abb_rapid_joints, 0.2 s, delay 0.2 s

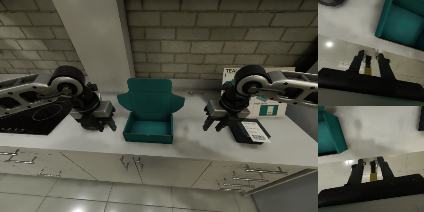R joints 93 60 -92 125 -91 83 65, 376 -204 992, 8 8 -99, 0 -100 -8, 40. L joints 81 59 -80 125 -95 88 66, 375 197 992, 9 -8 -99, 0 -100 8, 40. Torso joints 443. Base. Head 0 41. Camera 126 -1 1324, 75 0 -66, 0 -100 0
T_ROB_R: MoveAbsJ [92.8,60.5,-92.4,124.6,-91.1,82.8,64.7], vmax, fine, tool0;
T_ROB_R: g_MoveTo 40.1;
T_ROB_L: MoveAbsJ [81.3,59.4,-79.5,125.4,-94.7,88.3,65.6], vmax, fine, tool0;
T_ROB_L: g_MoveTo 40.3;
Set_torso [443.3];
Set_base [0.0,0.0,0.0];
Set_head [0.0,41.3];

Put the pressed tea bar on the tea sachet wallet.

T_ROB_R: MoveAbsJ [92.7,60.3,-92.4,124.5,-91.1,82.8,64.6], vmax, fine, tool0;
T_ROB_L: MoveAbsJ [81.3,59.6,-79.5,125.7,-94.8,88.2,65.6], vmax, fine, tool0;
Set_base [-42.7,-2.8,8.5];
